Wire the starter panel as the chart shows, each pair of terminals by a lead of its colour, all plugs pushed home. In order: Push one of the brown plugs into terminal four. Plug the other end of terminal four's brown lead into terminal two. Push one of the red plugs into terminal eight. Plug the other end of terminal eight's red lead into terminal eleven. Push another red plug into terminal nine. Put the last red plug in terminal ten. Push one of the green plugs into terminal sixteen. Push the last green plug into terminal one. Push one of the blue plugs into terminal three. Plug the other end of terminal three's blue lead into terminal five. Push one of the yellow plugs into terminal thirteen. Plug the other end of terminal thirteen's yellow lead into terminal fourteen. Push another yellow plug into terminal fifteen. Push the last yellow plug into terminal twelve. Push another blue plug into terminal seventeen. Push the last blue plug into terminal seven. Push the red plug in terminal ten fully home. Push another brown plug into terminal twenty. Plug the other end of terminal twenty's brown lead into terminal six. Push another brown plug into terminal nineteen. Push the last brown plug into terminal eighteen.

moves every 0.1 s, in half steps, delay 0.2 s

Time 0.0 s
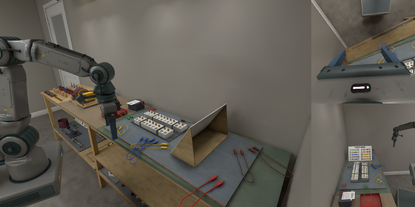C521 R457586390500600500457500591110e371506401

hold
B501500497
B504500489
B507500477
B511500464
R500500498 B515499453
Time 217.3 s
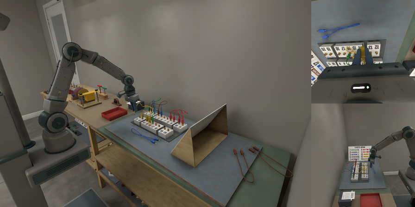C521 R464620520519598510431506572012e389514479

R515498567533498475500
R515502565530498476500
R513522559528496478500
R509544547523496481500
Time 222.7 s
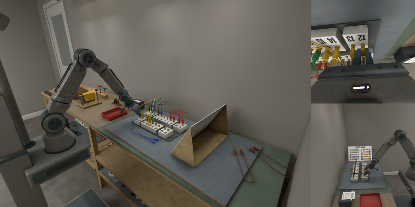C521 R468640543539583539430500572012e406522482

R501528502
hold
R501526502
R501514502
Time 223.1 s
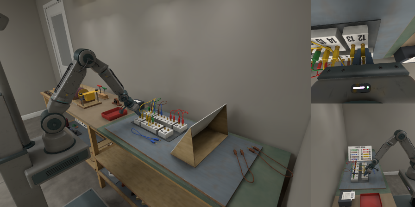C521 R468640543540583539430500572012e406522481

R501500502
R501498502
hold
hold
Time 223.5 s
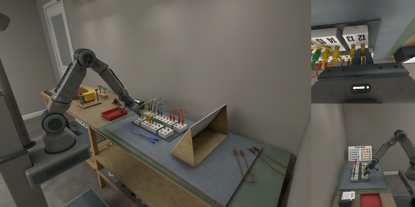C521 R468640543539584538430500572012e405522482

R502498500500500500510
R502498500500500500505
hold
hold
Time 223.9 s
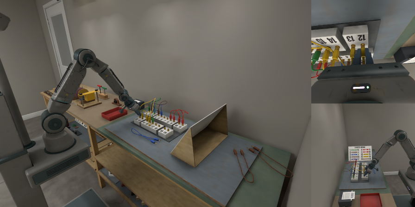C521 R468640543539584538430500572017e405522482

hold
hold
R489466487498496501500
R477432474495494505500
R477418468487486509500e427460480
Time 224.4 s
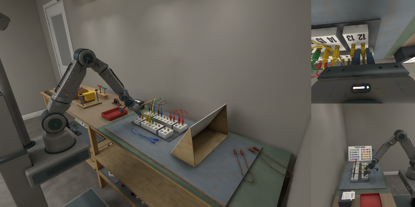C521 R467638542538584538430500571017e403520481

R483426467482478514500e442472484
R489432467478472515500
R493436461476472515500
R497450460474472514500
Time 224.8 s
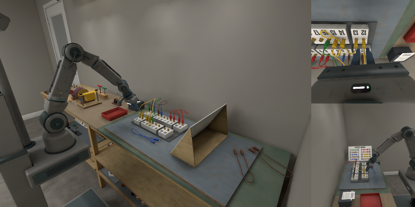C521 R463621535526591533420501560017e391513476

R503462460474470512500
R510474457477470511500
R515482456477470511500
R519492457475470508500
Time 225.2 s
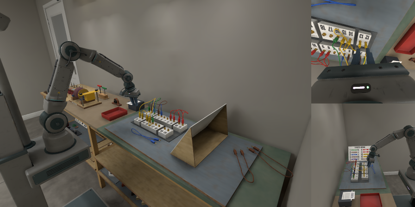C521 R464612526512597520409503541017e391513474

R523498456476468507503
R526504453476468505500
R528506453476470505500
R530510454477470503500
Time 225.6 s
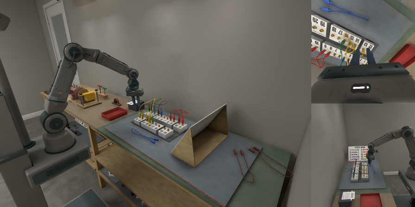C521 R468611517504600504402503518020e396515476

R532514452477468501500
R533518450477468501500
R532520452476468498500
R530524454474470496500
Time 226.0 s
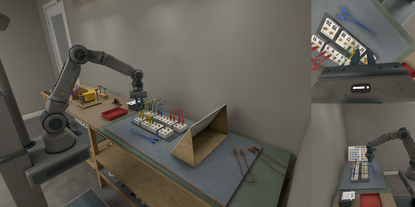C521 R475614507504599488400503494020e401518478

R527528455474470496500
R525532457475472494500
R524534459473472493500
R522536460473472492500
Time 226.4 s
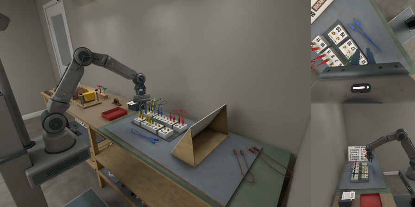C521 R481620497511595471404503472020e404521481

R520540460474472490500
R516542461472474487500
R513546464472476487500
R512550466473476485500
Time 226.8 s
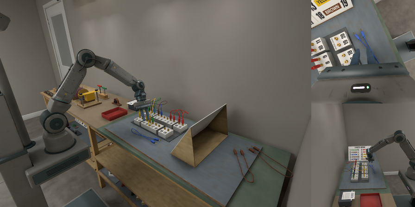C521 R485629488525586457412502453020e405525487

R510552467473478483500
R507552471473480483500e488546577
R504550474475482484500
R503538480481486485500
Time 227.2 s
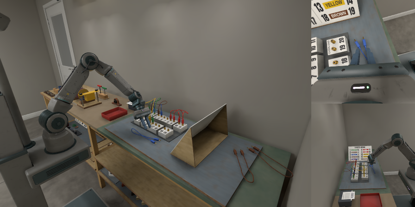C521 R488640481542573446421501439020e404532499

R501526486486490488500
R500516490492494492500
R501512494495496497500
R501508496497498497500
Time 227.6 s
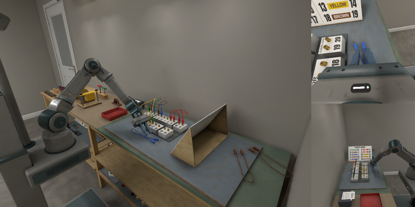C521 R488646478553563443426500433020e401541511

R500504498499498498500
R499502498
R500502498
R500502498498500500500
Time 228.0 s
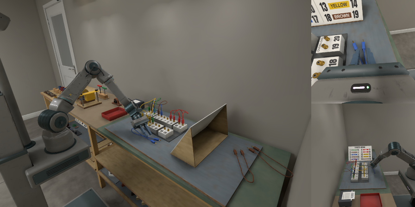C521 R488647477554561442427500431020e400543514

R500500500
hold
hold
R516514483
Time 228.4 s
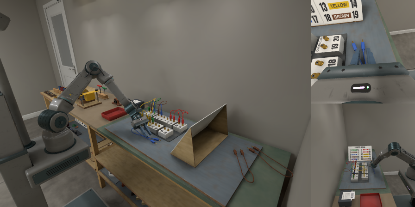C521 R488648477555560442427500431020e400544514

R533528467502498500500
R536530461
R525524471
R512518486
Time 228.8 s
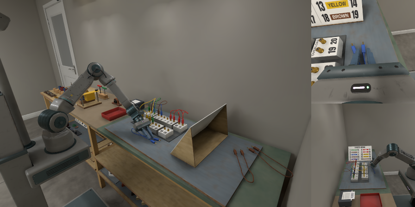C521 R493652472555561443428500431020e405548515

R505512497
R500506500
hold
hold
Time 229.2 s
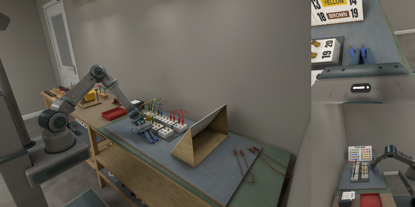C521 R495655470555561443428500431020e407551516

hold
R500502500500500500480
hold
hold
hold
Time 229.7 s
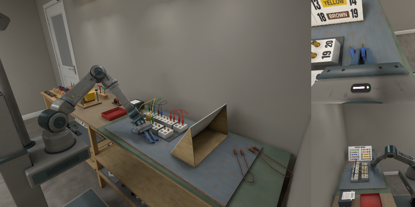C521 R495655470555561443428501431012e407552516

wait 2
R499470498501500502500
R496436493503502505500
R488412481508510508500
R481410469514516512500
